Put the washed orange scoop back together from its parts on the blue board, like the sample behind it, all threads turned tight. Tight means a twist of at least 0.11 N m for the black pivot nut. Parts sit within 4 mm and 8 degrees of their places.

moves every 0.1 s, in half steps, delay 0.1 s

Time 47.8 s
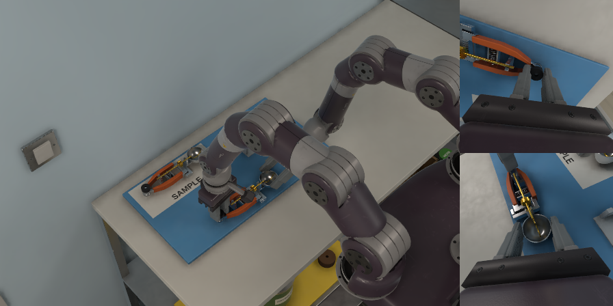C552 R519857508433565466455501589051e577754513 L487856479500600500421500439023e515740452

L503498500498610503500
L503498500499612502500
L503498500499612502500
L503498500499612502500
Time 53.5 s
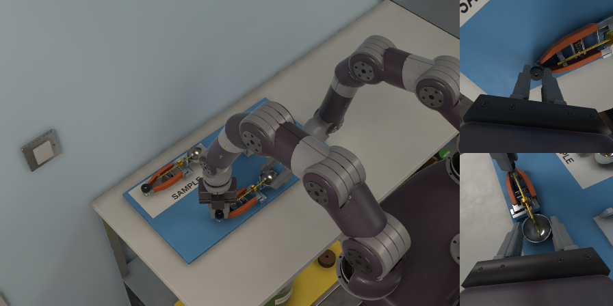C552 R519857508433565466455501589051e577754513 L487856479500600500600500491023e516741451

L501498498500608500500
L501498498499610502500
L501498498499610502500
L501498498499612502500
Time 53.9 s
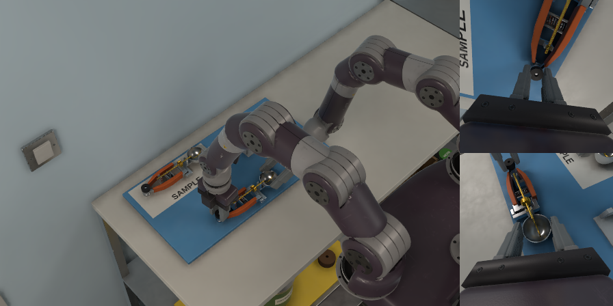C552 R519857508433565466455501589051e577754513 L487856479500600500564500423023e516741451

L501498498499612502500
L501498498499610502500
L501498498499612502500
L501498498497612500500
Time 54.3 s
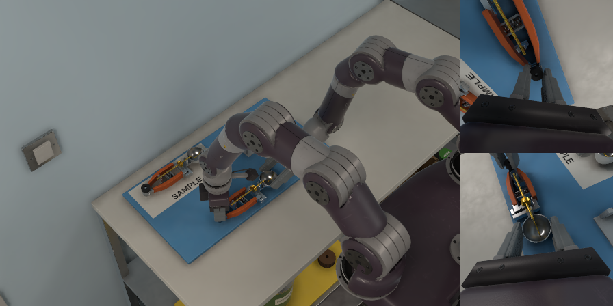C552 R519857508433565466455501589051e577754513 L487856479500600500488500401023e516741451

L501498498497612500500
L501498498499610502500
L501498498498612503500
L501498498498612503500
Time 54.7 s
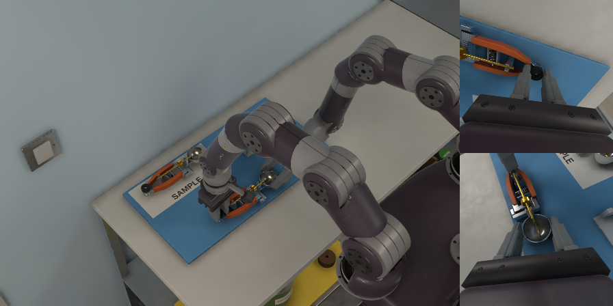C552 R519857508433565466455501589051e577754513 L487856479500600500427500432023e516741451

L503498500498612503500
L503498500499610502500
L503498500499610502500
L503498500499612502500
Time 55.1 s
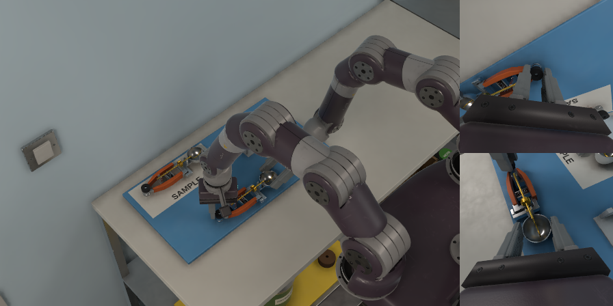C552 R519857508433565466455501589051e577754513 L487856479500600500400500506023e516741451

L503498500499612502500
L503498500499612502500
L503498500499610502500
L503498500499610502500
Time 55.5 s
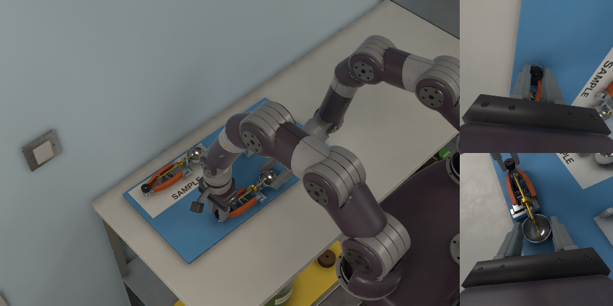C552 R519857508433565466455501589051e577754513 L487856479500600500443500582023e516741451

L503498500499612502500
L503498500500612500500
L503498500500612500500
L503498500500602500500
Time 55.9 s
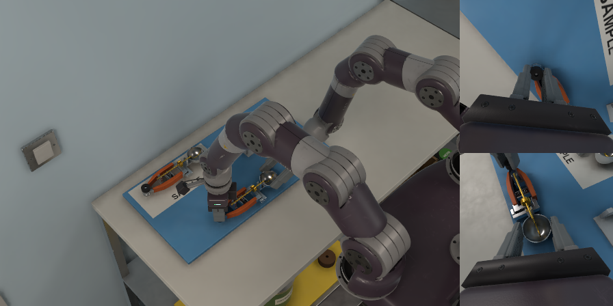C552 R519857508433565465455501589051e577754513 L487856479500600501510499599023e516741451

L503498500500566500500
L503498500500526500500
hold
hold
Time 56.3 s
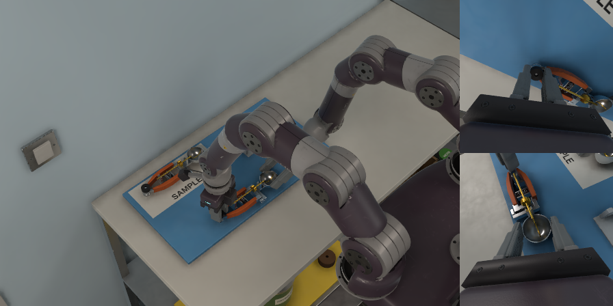C552 R519857508433565466455501589051e577754513 L487856479500600501548499588023e516741451

L503498500499500502510
hold
hold
hold
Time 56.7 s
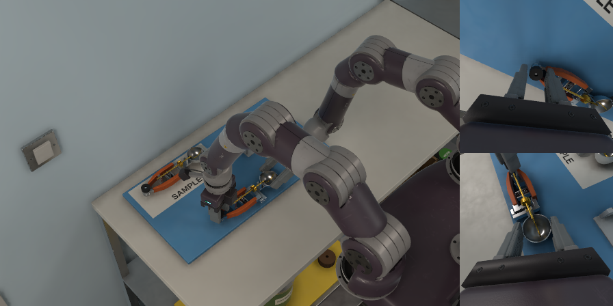C552 R519857508433565466455501589051e577754513 L488856479500600500548500588033e516741451

L501498498500492500500
L501498498503456500500
L501498498503416500500
L501498498501396498500
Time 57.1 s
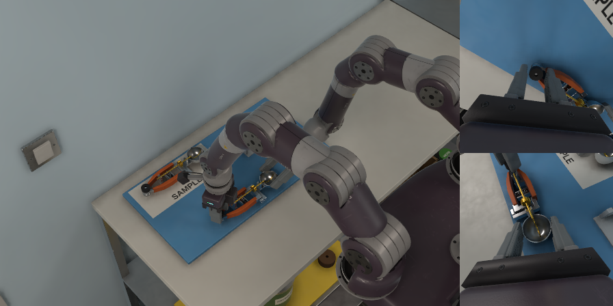C552 R519857508433565466455501589051e577754513 L487856479500600501529499596033e516741451

L501498498500392500500
L501498498500392500500
L503496500500392500500
L503498500501392498500
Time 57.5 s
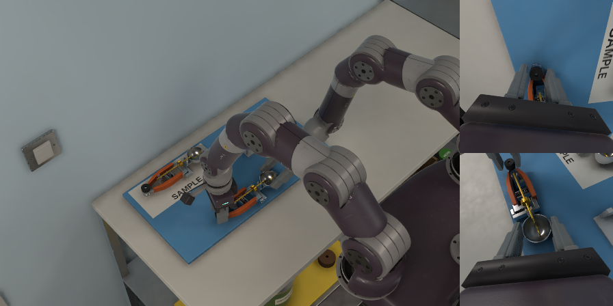C552 R519857508433565466455501589051e577754513 L487856479499600501454499589033e516741451

L501498498503392500500
L501498498500392500500
L501498498500392500500
L503498500501392498500
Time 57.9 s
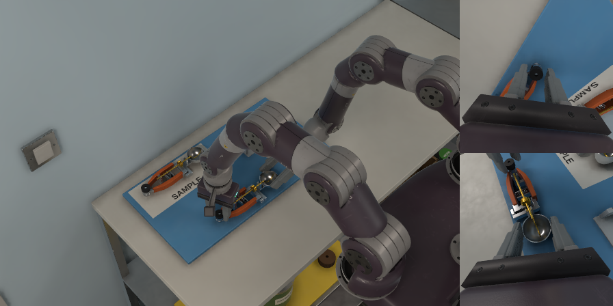C552 R519857508433565466455501589051e577754513 L487856479499600500405499530033e516741451

L503498500503390500500
L501498498500392500500
L501498498500392500500
L503498500501392498500
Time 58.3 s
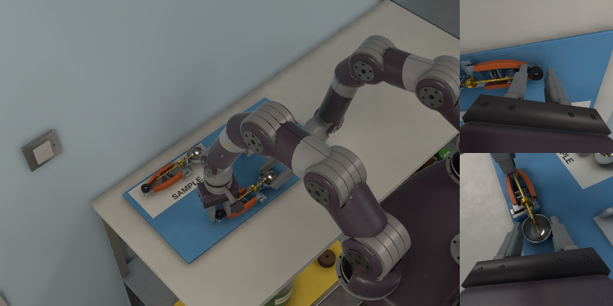C552 R519857508433565466455501589051e577754513 L487856479499600499412499453033e516741451

L503498500503392500500
L501498498503392500500
L501498498501392498500
L501498498501392498500
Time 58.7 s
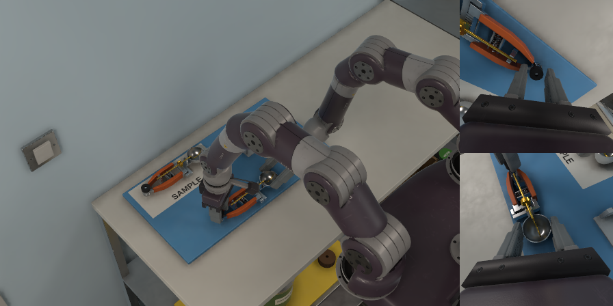C552 R519857508433565466455501589051e577754513 L487856479500600500471500404033e516741451

L503498500500394500500
L503498500502392501500
L503498500502392501500
L502498497501390498500
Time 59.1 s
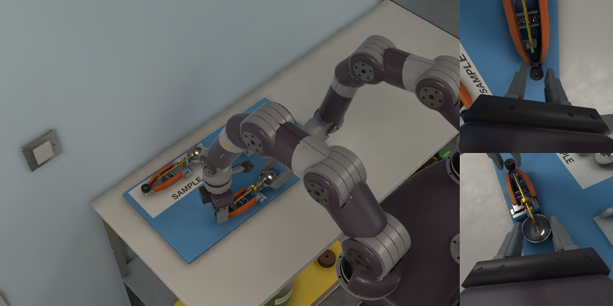C552 R519857508433565466455501589051e577754513 L487856479500600500555500417033e516741451

L501498498501398498500
L501498498500436500500
L503498500502476501500
hold
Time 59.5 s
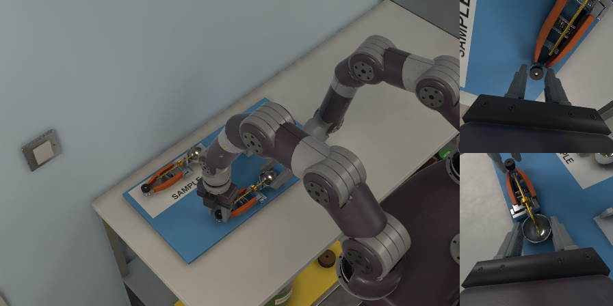C552 R519857508433565466455501589051e577754513 L487856479500600500588500452033e516741451

hold
L501498498500500500467
hold
hold
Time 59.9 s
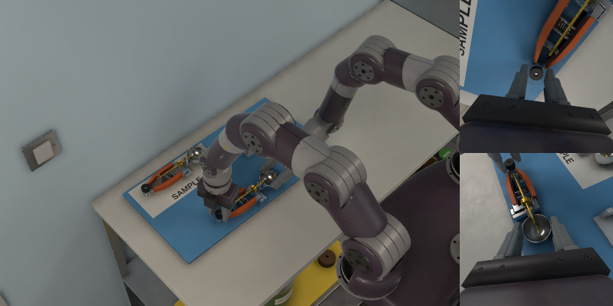C552 R519857508433565465455501589051e577754513 L487856479500600500588500452023e516741451

hold
L503498500500508500500
L503498500500544500500
L501498498499582502500
L501498498499600502500
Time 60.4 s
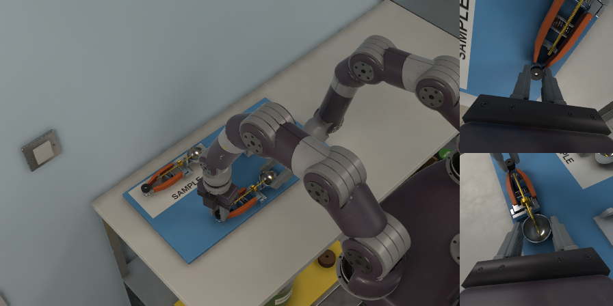C552 R519857508433565465455501589051e577754513 L487856479501600500581500442023e516741451

L501498498499604502500
L501498498499606502500
L501498498499606502500
L501498498499604502500
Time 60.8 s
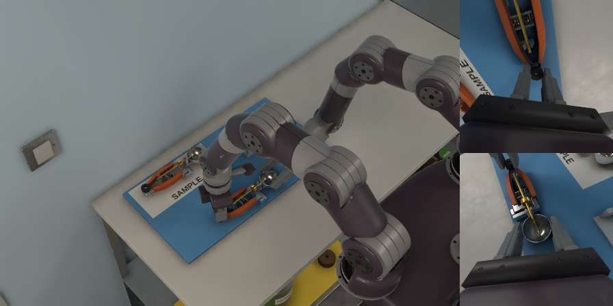C552 R519857508433565465455501589051e577754513 L487856479500600500520500402023e516741451

L501498498499606502500
L501498498498606503500
L501498498498606503500
L501498498498604503500
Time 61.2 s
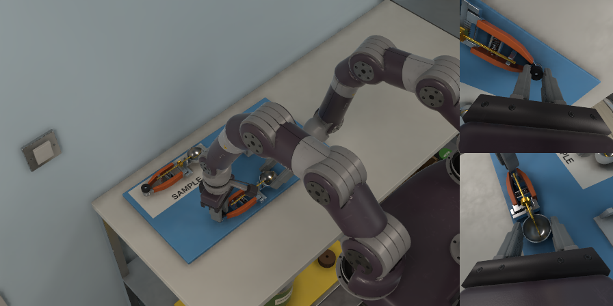C552 R519857508433565465455501589051e577754513 L487856479500600500446500416023e516741451

L501498498498604503500
L501498498498606503500
L501498498498606503500
L501498498498606503500
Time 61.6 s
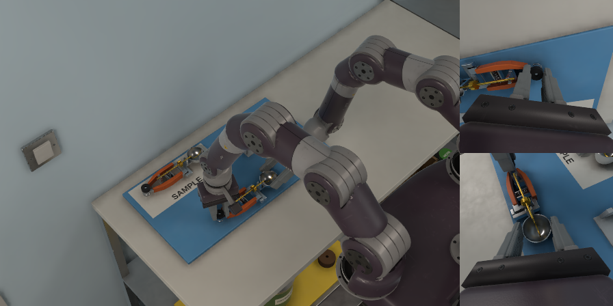C552 R519857508433565466455501589051e577754513 L487856479500600501401500486023e516741451

L500498500498606503500
L500500500498606503500
L501500498499598502500
L503498500500564503500
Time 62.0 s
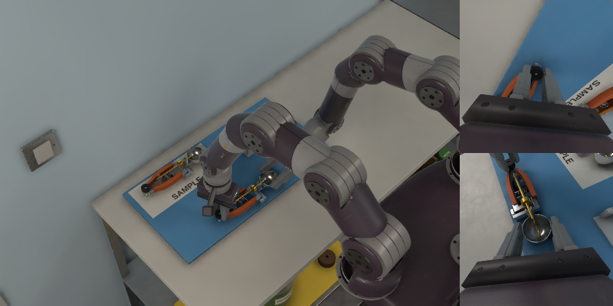C552 R519857508432565466456501590051e577754513 L487856479500600500414500550023e516741451

R501498498
hold
L501498498500502500500
hold
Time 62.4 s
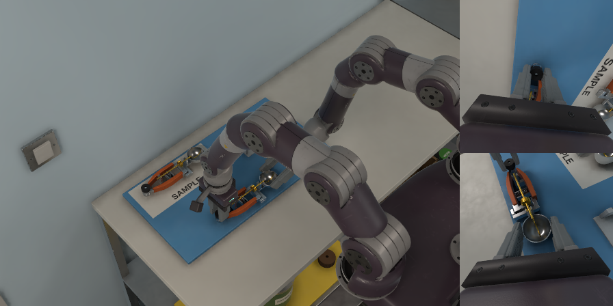C552 R519857508433565466456501590051e577754513 L487856479499600500430499572023e516741451

hold
R501498498500500500519 L503498500500502500521
hold
hold
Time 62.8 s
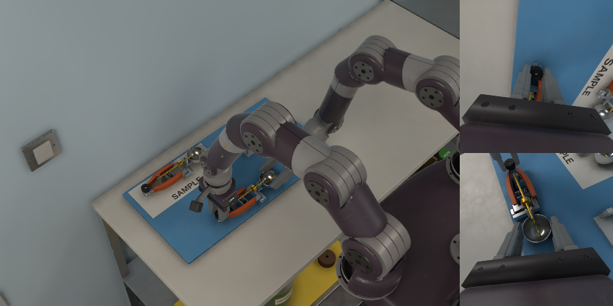C552 R518857507433566466456501590070e577754513 L487856479499600500431500572044e516741451

L501498498502500501500
hold
hold
hold
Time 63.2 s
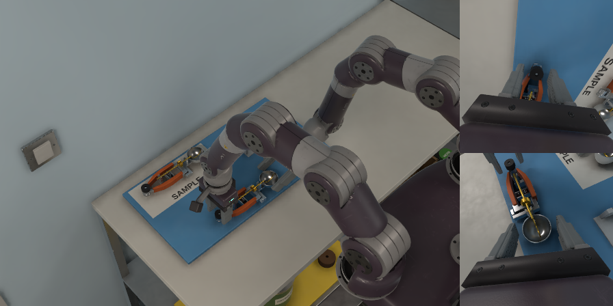C552 R518857507433566466456501590070e577754513 L487856479499600501431499572044e516741451

R503476500 L503476500
R504452498 L502452497
R514432498 L507432488
R527426496 L514424476
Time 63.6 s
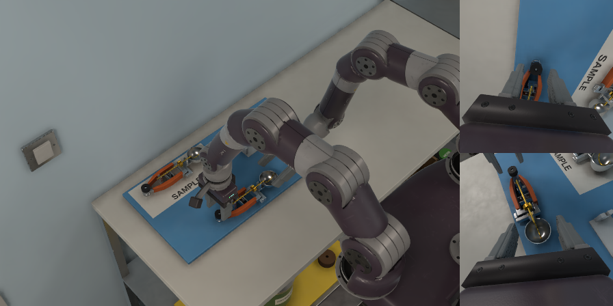C552 R519851507433566466456501590070e578750512 L487850478499600501431499572044e517737450

R545426495 L523426462
R557436492 L527436450
R555450492 L526450452
R541462494 L520462462
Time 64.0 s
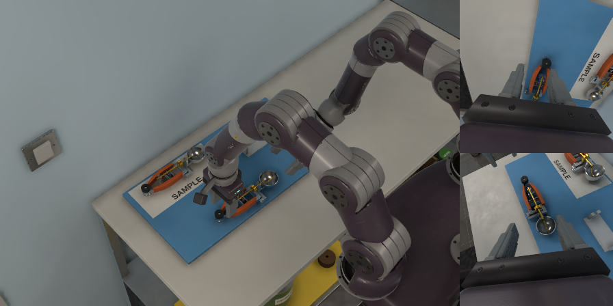C552 R528837507432565466456501590070e585735511 L492836470499600501431498572044e523724443

R522480497e514484498 L512480479e505478491
R508494499e503496502 L505492491e498490499
hold
hold
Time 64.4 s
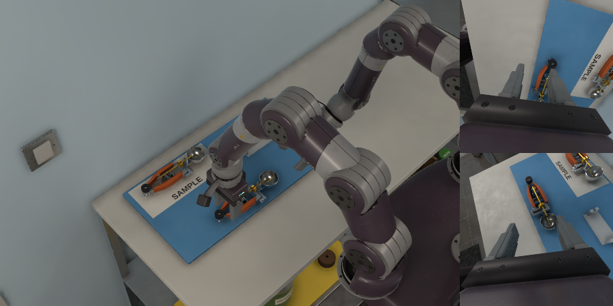C552 R532833506433566466456501590070e589730510 L494832466499600501431499572044e525719439

hold
hold
hold
hold
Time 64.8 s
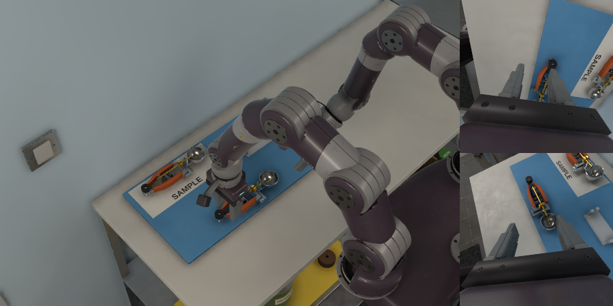C552 R532833506433565466456501590070e589730510 L494832466499600501431499572044e525719439

hold
hold
hold
hold
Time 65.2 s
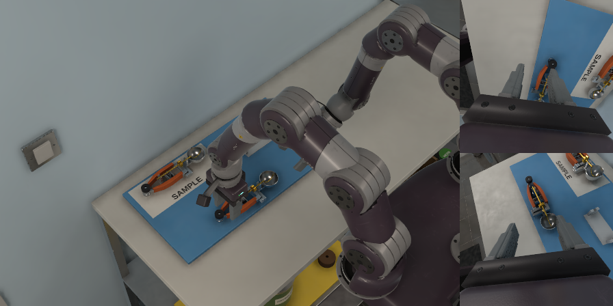C552 R532833506433566466456501590070e589730510 L494832466499600501431499572044e525719439

hold
hold
hold
hold
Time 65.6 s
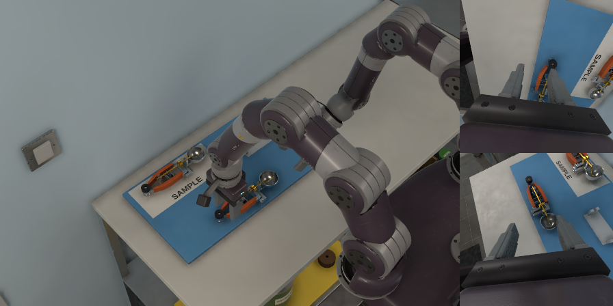C552 R532833506433566466456501590070e589730510 L494832466499600501431499572044e525719439

done
